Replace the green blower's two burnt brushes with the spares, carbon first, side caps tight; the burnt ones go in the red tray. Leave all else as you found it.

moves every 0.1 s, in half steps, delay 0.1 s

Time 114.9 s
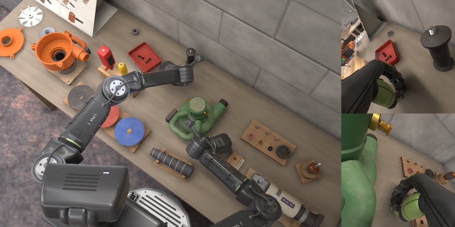C569 R536833347499600500590501543014t515533624i525562625m506562625r490540560l479539554e562777277 L490834426500600499566499425014t515467623i525438625m505438625r490460561l479460555e445755373

R505464504521520548500t502521492i497489496m500490496r500501497l500501498e527492445 L496454486459482471500t502477491i497513496m501512495l500500498
R507464506523524555500t502520493m500491496l500501498 L501448477452480467500t502479492i498512496m500511495r500499497l500500498
R505464512524526557500t502519494i498490497m500492497 L503448468447480467500t501481493i498511496l500499498
R504464516523526557500t501518494r500501499l500501499 L504446459447480467500t501483494i498510496m500510496r500499498
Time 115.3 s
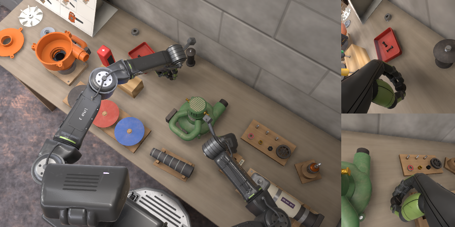C569 R536826349466592518591528530015t515532624i523562625m506562625r490541557l478540552e567775267 L491823421523593471571463440015t515467623i524438625m506437625r490459558l479460552e437750378

R503464518521526556500 L506446454447480467500m500509496
R501464519520526558500r499502499 L509446450447480467500t502482494r500498499l500499499
R500464521519524560500e505504464 L509450448445480469500t502480493i498510497m500510496
R501464519520524558500 L507454448444480471500t503478491i498511496m500511495
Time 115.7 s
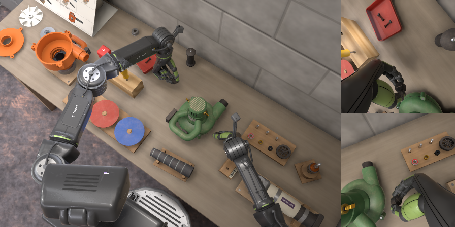C569 R535817354436566539576562520015t515532624i524562625m506563625r490542556l478541551e569776257 L495811411550567445564429472015t515468624i524438625m506438625r490458556l478459551e429749381

R499464518520522558500 L509458450444482471500t503476491i498512496m499512495r499499500
R495468517519520560500 L510460453445484469500
R495468517519520560500 L509464455445484469500t503476491i497513496
R495468517521518561500 L508466459443484468500
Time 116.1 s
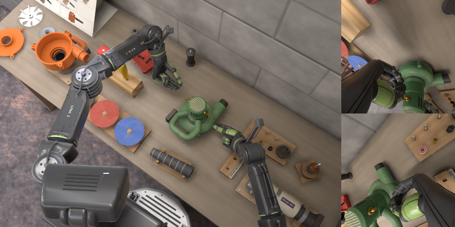C569 R535809360423527558545587521015t515532624i524562625m506563625r490542556l478541551e569779250 L498800400569527433547413513015t515467624i525438625m505438625r490457556l478458551e423754382

R494474513517514547500t502519493 L505474468457490477500
R496486505508506523500 L501486484479496487500t503477491i498512495
L500494494t503478492i498512496m500511495
hold
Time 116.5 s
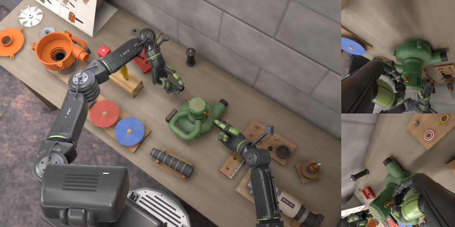C569 R534803362424500565522594526015t515532624i524562625m506563625r490542556l478541551e566784247 L500795395576500435532413538015t515468624i524438625m505438625r490457556l478458551e419761381

Rt502520493i498489496m500491496
Lt502479492
Li498511496m500510496
R496498499 Lt502480493
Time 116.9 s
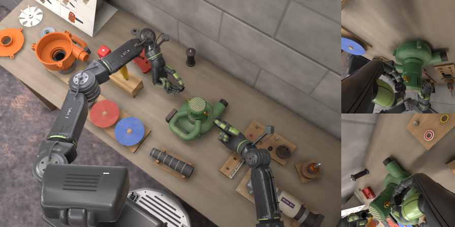C569 R534803362424500565522594526015t515532624i524562625m506563625r490542556l478541551e566784247 L500795395576500435532413538015t515468624i524438625m505438625r490457556l478458551e419761381

hold
hold
R497496497
hold
R498498499506500495500 L499500496499500502500
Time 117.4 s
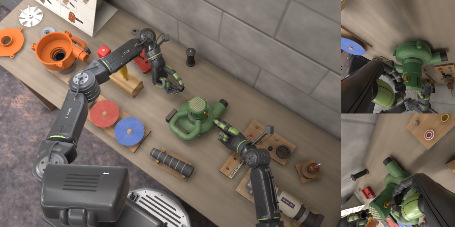C569 R534803362424500565522594526015t515532624i524562625m506563625r490542556l478541551e566784247 L500795395576500435532413538015t515468624i524438625m505438625r490457556l478458551e419761381

R493498504531500472500 L503520484491500510500
R485498508560500447500 L506540473483500516500
R481496509574500435500 L507540469480498517500
R481496509573500436500 L510526474483498514500
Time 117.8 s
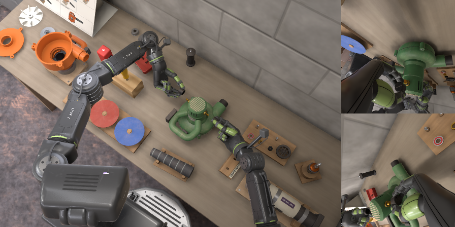C569 R532803363424500565539580546015t515532624i524562625m506563625r490542556l478541551e565787243 L501800393576500434538418543015t515468624i524438625m505438625r490457556l478458551e422764380

R478496512556500452500 L511512478491500508500
R477498514534502471500 L513502483
R481498515515502486500t503520493i498488496m500490496 L513498485
R484500512 L510498488
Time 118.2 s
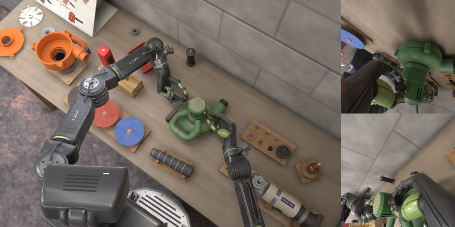C569 R528803366424500565561536571015t515532624i524562625m506563625r490542556l478541551e559795241 L504804388576500435543424550015t515468624i524438625m505438625r490457556l478458551e426766378

hold
R496498501499500502500 L499498496
hold
hold
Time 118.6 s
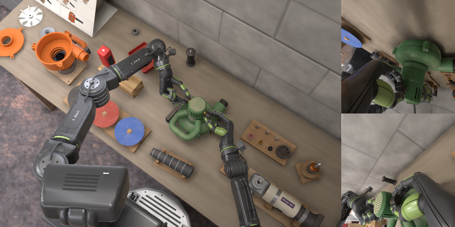C569 R527803368424500565562534571015t515532624i524562625m506563625r490542556l478541551e557798243 L505804387576500435543424550015t515468624i524438625m505438625r490457556l478458551e426766378

L497496497
hold
hold
R496498499 L499496496
hold
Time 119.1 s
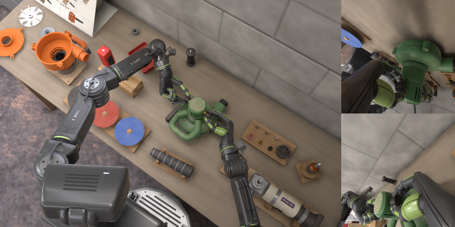C569 R527803368424500565561534571015t515532624i524562625m506563625r490542556l478541551e557798243 L505804387576500435543424550015t515468624i524438625m505438625r490457556l478458551e426766378

R496498501
R496496501497500503500 L497496497506500495500
R496496501488500511500 L497496497512500489500t501479492i498512496
R496496501471500527500 L497496495529500473500
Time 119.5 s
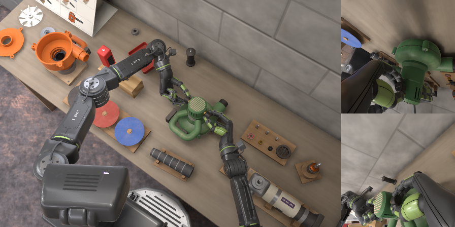C569 R526803368424500565561536571015t515532624i524562625m506563625r490542556l478541551e556798243 L505804387576500435542423548015t515468624i524438625m505438625r490457556l478458551e425766379

R496496501449500545500 L497496495551500455500
R498496501435500558500 L497494495565500442500
R497496503432500561500 L497494495569500437500
R497496503432500561500 L497496497569500437500
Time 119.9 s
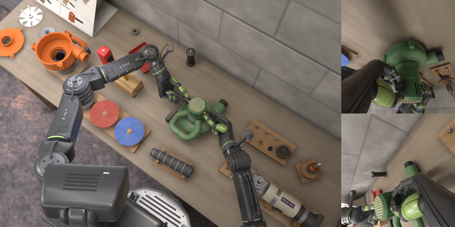C569 R526803369424500565545573552015t515532624i524561625m506563625r490542556l478541551e558795248 L505804387576500435517403519015t515468624i524438625m505438625r490457556l478458551e409767381

R497496503432500561500 L497496495571500438500
R499496502431500563500 L499494496571500438500
R499496502431500563500 L500496494569500437500
R499496502431500563500 L498496493570500435500
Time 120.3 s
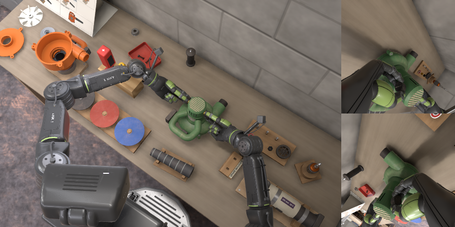C569 R526803369424500566504600505015t515532624i524561625m506563625r490542556l478541551e561790260 L505804386576500435473409468015t515467623i524438625m505438625r490457556l478458551e392774377

R499498502431500563500 L498496493571500436500
R499498502432500561500 L500496494571500438500
R499498502431500563500 L502496494569500437500
R499500502434502560500t504519493i497489496m500491496 L509506478564504440500
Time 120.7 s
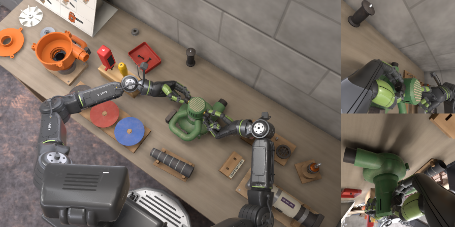C569 R526803369424500565462581455015t515532624i524561625m506563625r490542556l478541551e558787274 L505803386576501434441458431015t514467623i524438625m505437625r490457556l478458551e385789367

R499498502457502539500 L500500492544500459500t503479492i498512496m501512495
L499498498
Rt504522492i498487495m499490496
Rt503523492m499489496 L499496498499500498500
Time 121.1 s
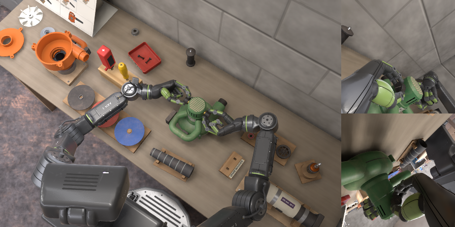C569 R526804370424500565443549434015t516532624i523562625m507563625r490542556l478541551e554785283 L505804386576501435435500424015t514468624i524439625m506437625r490457556l478458551e393808351

Ri498486495
Rt503523491
Lt505478492i498510496m500510496e512506493
R501498498t502522492 L498496499
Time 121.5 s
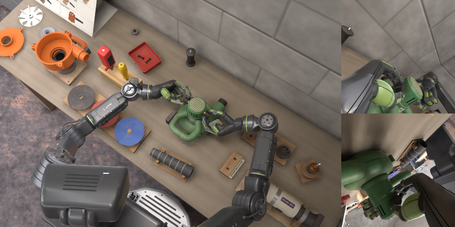C569 R526804370424500565443549434015t516532624i524562625m506563625r490542556l478541551e554785283 L505804386576500435435500424015t513468624i524439625m506437625r490457556l478458551e394809350

R503498497 L496496501
R503498497
Rt502520493i497487496m500490496 L495496503
hold
Rt502519493i497488496m500491496
Rt501515495i498490497m500493497 L496496501t504482494i498509497m499509496
Rt500506499i500496499m500497499 L498496499499500502500t502493498i499503499m500504499
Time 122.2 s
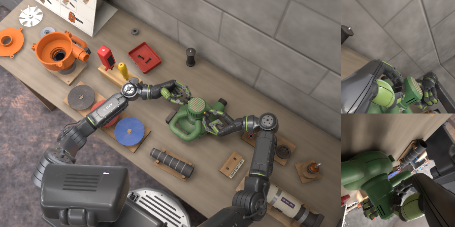C569 R526804370424500565443549434016t516532624i523562625m506563625r490542556l478541551e554785283 L504804386576500435435500424015t513468624i524439625m507437625r490457556l478458551e395809349

R501498498503502497500t500499500i501501500m500501500 L499496498497502503500t500501500i500499500m500499500
R501498498506502495500t500497500i500503500m500503500 L499496498497502503500t500503500i500497500m501497500
R501498498506500495500t500495500i500505500m500505500 L501498498497502503500t500504500i500495500m500495500
R499500498508500494500t500492500i499508500m500508500r500498503l500499503 L501498498494500507500t501508500i500491500m500493500r500500503l500501501
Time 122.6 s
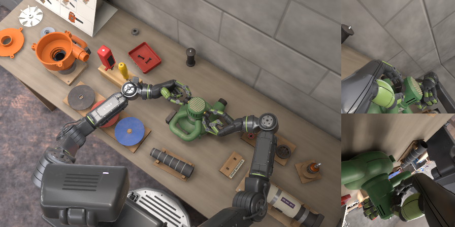C569 R526804370424500565444551435019t516530624i524564626m506565625r490542556l478541551e554785282 L504804386576500434435497424019t513470624i524437625m507435625r490457556l478458551e395809350

R499500498514500489500t499494500i500506500m500507500r500498506 L499500498486500512500t502506500i500494500m499494500r500502506l501502505
R499500498531500472500i500503500m500503500r500498506l501498506 L501498498469500528500i500496501m500497500r500501504l500502504
R499498498552500453500r500500503 L502496501449500545500r500502506l501501506
R499498498566500440500r500500502l500500503 L499496502437500558500m500501500
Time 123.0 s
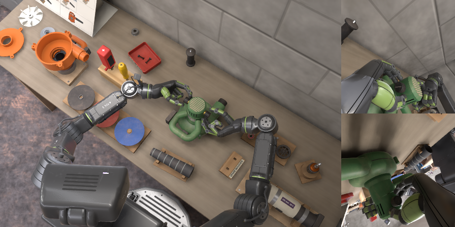C569 R526804370424500565450565442033t515523624i524571626m506572625r490540561l478540555e556786279 L505804386575500434435481426033t515477624i524430625m506428625r490458561l478460554e392805354

R499498496571500436500m500499500r500500502l500500502 L499498502431500563500t500500501r500502503l501500504e505426568
R499498496571500436500 L502500501429500564500r500500502
R499498496571500436500r500500502 L502500501428500566500r500500502
R499496498573500436500r500500502l501500501 L502498501428500566500
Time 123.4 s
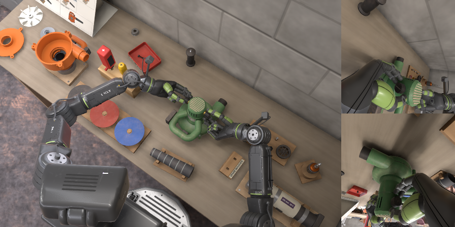C569 R526804369424500565489598487033t515523624i524571626m506571625r490540564l478539558e560790265 L505804386575500434457424451033t515477624i524429626m506429625r490460565l479460559e391790368

R499496498573500436500e498520439 L501498498429500564500
R499498498573500436500 L501498498429500564500
R499498498571500436500 L499498498430500565500
R499498498568500439500 L499498496433500561500
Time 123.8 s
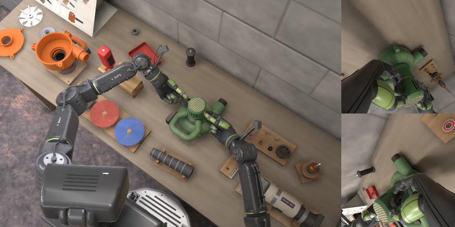C569 R526804369424500565534585540033t515523624i524571626m506571625r490540566l479539559e559794251 L505804387576500435501400501033t515477625i524429626m506429625r490459566l479460559e404780376

R498498499567500443500 L499498496435500558500
R498498499553500455500 L499496496449502543500
R499498498528502477500 L499496496475502522500
hold
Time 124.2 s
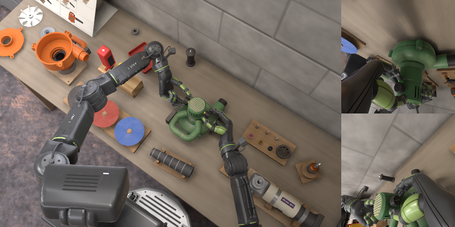C569 R526804369424500565560538570033t515523624i524571626m506571625r490540566l479539559e555799244 L505804387576500435539419544033t515477625i524429626m506429625r490459566l479460559e424773377

R496496499500500500500 L497498497500500500500
hold
hold
hold
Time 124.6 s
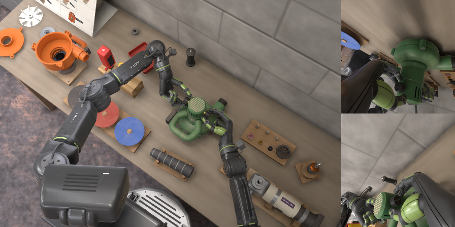C569 R526803369424500565561534571033t515523624i524571626m506571625r490540566l479539559e555800244 L505804386575500434541421547033t515477625i524429626m506429625r490459566l479460559e425773376

hold
R500498500
hold
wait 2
R496496499499494502500t500505500i500494500m500491500 L494500498502494499500t500494500i500506500m500505500
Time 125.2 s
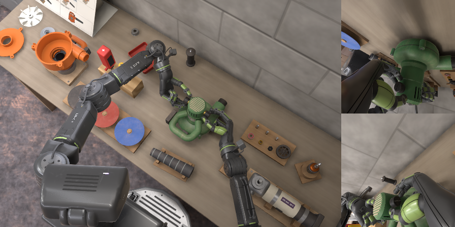C569 R526804369424500565561534571033t515523624i524571626m506571625r490540566l479539559e555800244 L505804386575500434541421547033t515477625i524429626m506429625r490459566l479460559e425773376

R498494499497492503500e536458511 L491500495503490497500
R502496499495494503500i500494500m500495500 L491500495503494497500t500494500i500506500m500505500
R501498498495498503500t500504500i500494500m500497500 L495498496506498495500t500495500i500505500m500505500
R499498498492500506500t500504500m500501500 L499498498508500494500t500496499i499503500m500501500
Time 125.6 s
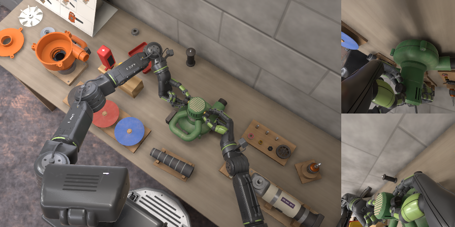C569 R526803369422500562558537573022t515527624i524565626m506564625r490540566l479539559e560794245 L504804386578500438537420547023t515472625i524435626m506434625r490459566l479460559e420775377

R497498497486500512500t500506499i499496499m500497499 L499498498514500488500t501486496i499506498m500505498r500500498l500500499
R498498499462500530500t502520493i498491496m499490496r500500498l500500498 L499498498539500468500t501484494i499506497m500505497r500500497l500500497
R498498499439500551500t503530487i498485493m499485493r500500497 L496500499561500449500t501488496i499505498m500504498l501500497
R498496499428502560500t503525490i498488495m499489495l501500497 L496500499572500440500t501483495i499507498m499505498r500500497
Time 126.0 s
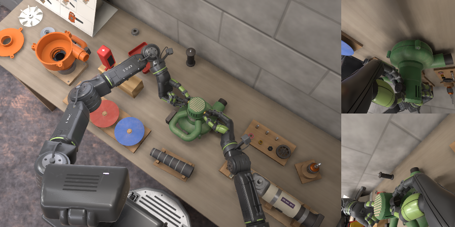C569 R526804369421500562552554566017t515530624i523561625m506562625r490540565l479539559e560793247 L505804386578500438527410534017t516469624i524438625m506437624r490459565l478460558e413776377

R501498498423500560500t503524491i498488496r500500497 L496500499575500439500t501477491i498510496m499508496r500500497l501499498
R501498498423500560500t503522492m500489496r500500497l501501498 L496498499577500438500t501474490i498512496m499509496l500500498
R501498498423500562500t503521493i498489497m500490497l500500498 L496498499577500438500i498513496m500510496r500500497l500500498
R501498498425500563500t503519494i499490497m500491497r500500497l500500498 L496500499577498438500l500500498
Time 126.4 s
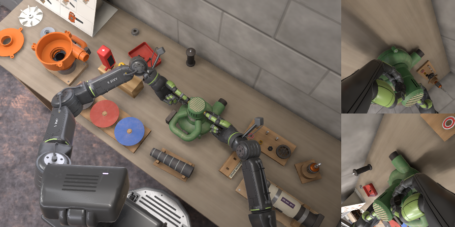C569 R526803369422500562518596523015t515531624i523561625m505561624r490540562l479540556e563788256 L505804386578500437484403480015t516468624i523438625m505438624r490460561l479460555e396783373

R501498498425500561500t503517495i499491497m500492497l500500498 L496500499575498437500t500476491r500499497l500499498
R501496498425500561500t502514496i499493498m500493497r500501497l500501498 L496498499575500439500t500478492i498512496m500509497l500499498
R501496498428500560500t502511497i499495498m501495498l500501498 L499498498574500441500t499481494i498510497m500507498r500499498l500499498e507590421
R499496498433500557500t502509498i499496499r500501498l500501498 L499496498572498440500t499484495i498509497r500499498e547612391
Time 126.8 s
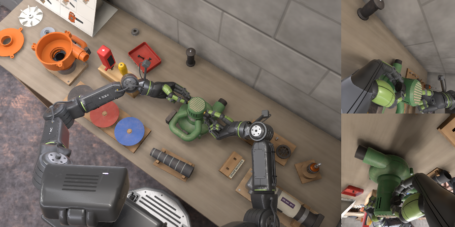C569 R526804369422500562474591467016t515531624i524561625m506561625r490540559l479540553e561784271 L505804386578500437448444435015t516468624i524438625m506438624r490459558l478459553e387794363

R499496498433500557500t502508498m500496498r500501498 L498498499568498441500t500486496i499508498m500506498l500499499e585610377
R501496498452500540500t501509498i499495499l500501499 L499500498548498460500t501488496i499507498m500505498r500499499e578570413
R500498500480500517500r500502499 L497500497520498481500t501488497i500506498r500499499
Rt500506498i499495498 L496498499506500495500t500489497i499505498m500504498
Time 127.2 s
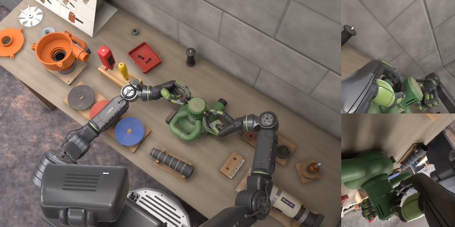C569 R526804369422500562447551433017t516530624i524562626m506562625r490541556l478541551e556781284 L505804386578500438438501422016t515469624i524439625m506437625r490458556l478458551e400814342

R499496498t501505499m500496499 L498498499t500490497
Rr500500501
Rt501506499l500500501 Lt500491497
Rt500503499i499498499m500498499 L498498499498500501500t500496499i500503499m500502499
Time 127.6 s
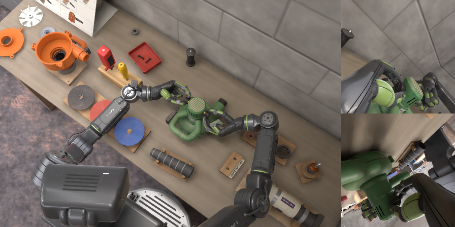C569 R526804369422500562446550432017t515530624i524562625m506562625r490543556l478542551e555781285 L504804386578500438438504422016t515469624i524438625m506437625r490457556l478458551e401815341

R499498498503500497500t500499500i500501500m500501500r500500499l500500499 L498498499497500503500t500501500i500499500m500499500
R499498498508500494500t500497500i500502500m500503500l500500499 L498498499494500505500t500502500i500497500m500497500
R499498498511500491500t500495500i500504500m500505500 L498498499489500509500t500504500i500495500m500495500
R498498499528500477500t500494500i500507500m500507500r500499502l500500501 L498496499472500523500t500506500i500493500m500493500r500502502l500501501e459466546
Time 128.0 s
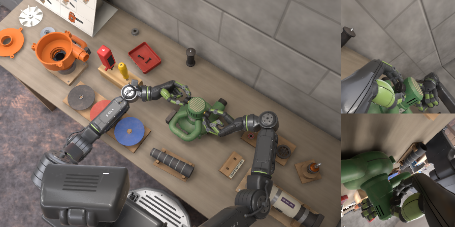C569 R526803369422500562448554434021t515528624i524564625m506564625r490542556l478542551e556782284 L504804386578500438438499422021t515471624i524436625m506435625r490457556l478458551e400815342

R499498498550500459500t500496500m500505500r500498506l501498505 L501494498450502541500i500495500m500496501r500502506l501502505e429422596
R499498498562500448500l501499504 L498498499436500554500r500500505l500501503e435396612
R499498498566500447500i500501500l501498506 L496500501430500558500r500501504l501502506
R501498498569500445500r500500502e521508437 L498498499428500558500r500500502
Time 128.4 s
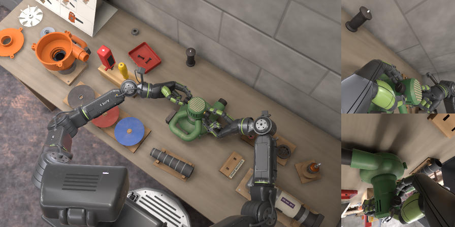C569 R526804369422500562469587461031t515524624i524570625m506570625r490540561l478540555e560783275 L505804386578500437445452431031t515476624i524430625m506430625r490459561l478460555e388801357

R501498496569500444500r500500502l500499504 L501498498425500561500r500500502
R501498496570500442500 L501498498425500563500r500500502l500500502
R499498498572500442500r500500502 L501498498425500563500r500500502
R498498499574500441500r500500502 L501498498425500563500r500500502
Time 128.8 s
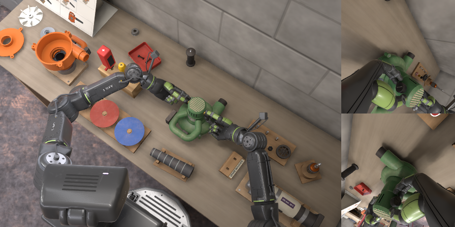C569 R526804369422500562510599512032t515523624i524570625m506570625r490540563l478539559e564785261 L504804386578500438478406473031t515476624i524430625m506430626r490459563l479461559e392787370

R498496499572500440500 L501498498425500561500r500500502
R499496498572500442500r500500502 L501498498425500561500
R499498498574500443500 L501498496425502563500
R501498498563500450500e485520473 L499498496436502554500
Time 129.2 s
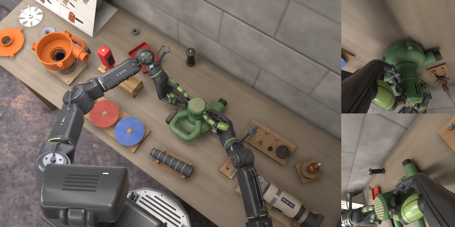C569 R526803369421500562546566559032t515523624i524570625m506570625r490540566l478539559e561791249 L504804386579500438522407529031t515476624i524430625m506430626r490459566l478461559e409779376

R501498498533502472500 L499496496464500529500
L497498497489500507500
L497498497
R496496499500500500500
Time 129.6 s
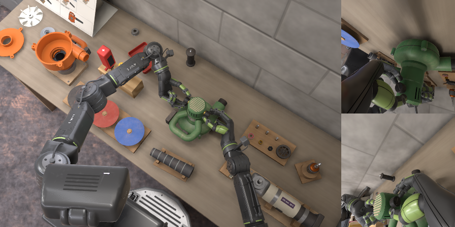C569 R527803369422500562557542571032t515523624i524570625m506570625r490540566l478539559e559794245 L505804386578500438539422549031t515476624i524430625m506430626r490459566l478461559e421775376

hold
R498498499
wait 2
R498498499499500502500t500505500i499495500m500495500 L499498498502500499500t500495500i500504500m500505500
R498498499497500503500 L499498498503500497500
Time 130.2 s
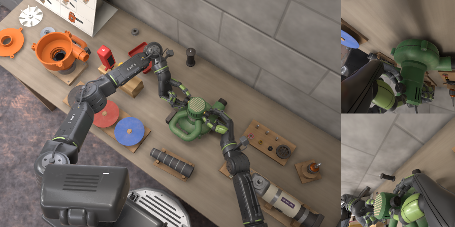C569 R526803369422500562557542571032t515523624i524570625m506570625r490540566l478539559e559794245 L505804386578500438539421548031t515476624i524430625m506430626r490459566l478461559e421775376

R498498499495500503500t500505500i500495500m500495500 L498498499503500497500t500495500i500504500m500506500
R499496498494500505500t500504500i500495500m500495500 L498498499506500495500t500496500i500505500m500505500
R499496498494500507500t499500500i500499500m500499500 L499498498508500494500t500496500
R499498498486500512500t501510497i499496498m500496498r500500499l501500499 L497498497514500488500t501493498i499502499m500503498
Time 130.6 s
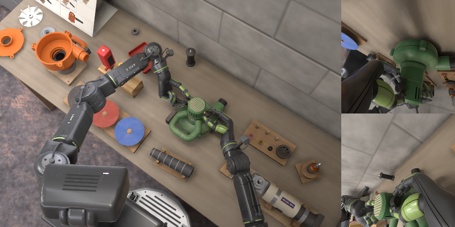C569 R526803369422500562555546570021t515528625i524565625m506564625r490540566l478539559e559794246 L505804386578500438537419546021t515472624i524435625m506436626r490459566l478461559e420776376

R498498499462500530500t502521493i499492497m500491496r500500497l501500497 L498498499539500468500t502479493i498507497m500509495r500500498l500500498
R498498499439500551500t503525491i499490496m500490495e521472535 L498498499561500449500t503470487i498512495m499513493r500500497l501500497
R500498500426500559500t503528489i498488496m499489495r500500497 L496500499572500440500t502473489i499511496
R502498501423500560500t504529488i498487496m499488494r500500497l501500498 L496500499575500439500t502473489i499513496m500513495r500500497l501499497
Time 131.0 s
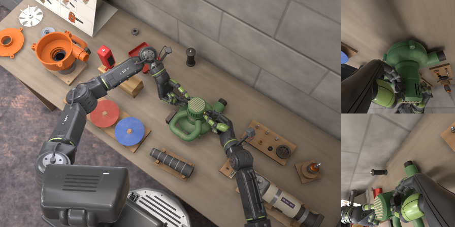C569 R526803369422499562542573554016t515531624i524562624m506562624r491540564l479539557e561791249 L505804386578500438517404522016t516468624i523438624m506438624r490459564l479461558e409779376

R500498500423500562500i498487496m499487495l501501498 L496500499577498440500t501473489i498513496r500500497
R501500498423500562500r499500497l501501498 L498500499577498440500t500474489i498512496l500500498
R501500498423500562500t504526490i498488496m500488495r499500497l500500498 L498498499575500437500t500476491i498510497m499512495r500500497l500500498
R500500500425500561500t504523492i498490497m500490496l500500498 L498498499575500437500t499479492i498508497m499510496l500500498
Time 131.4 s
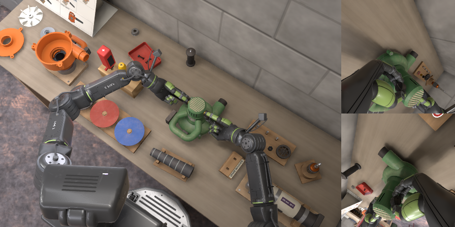C569 R526803369422500562501600502015t514532624i524561625m506561624r490540561l480540555e563786262 L505804386578500438474410466015t517468624i524438624m507438625r491459561l479460555e393787371

R501498498425500561500t504520493i498492497m500491496r500501497l500500498 L498498499573498438500t499482494i498507498m499509497r499499497l500499498
R499498498428500560500t503516495i498494498m500493497l500501498 L499496498572498442500t499485495i499506498m500508497l500499498e509586421
R498498499430500558500t503514496i499494498m500494498 L499496498570500442500t499489496i499505498m500507497e549606394
R499498498433500557500t502513496i499494498r500501499l500501499 L499498498567500443500t499490497i500504499m500506497r500499498l500499499e586602380
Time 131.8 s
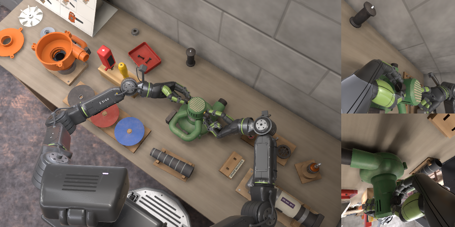C569 R526804369422500562460577450015t515531624i524562625m506562625r490541558l479540552e559783277 L505804386578500437443459429016t515468624i523438625m506438625r490459558l479459552e388801358

R499498498452500540500r500501499 L499500498550498459500t499489497l500499499e578566413
R499498498480500517500t502515495l500501499 Lt500485495i499506498m500508497r500499499
Rt503516495i498493498m500493497r500501499 Lt500481494i499508498m500509497r500499499
Rt503517495i498492498m500492497r499501499
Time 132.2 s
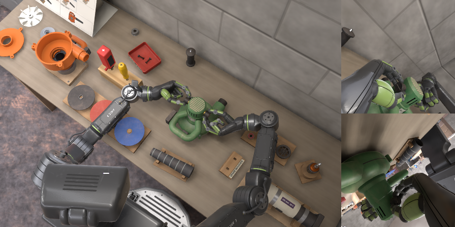C569 R526804369422499562443542429016t515531624i524562625m506562625r490542557l478541551e554781287 L505804386578500438438503422016t515469624i524438625m506438625r490458556l478458551e401815340

Rt503518494 Lt500480493i498509497m500511496
Rt502518494 Lt500481494
Rt502517494i499492497r500501500 Lt499483494i498508497m500510496
Lt499487496i499505498m500508497
Rt501516495m499493497 Lt499489497i500504499m500506498
hold
Rt502517495
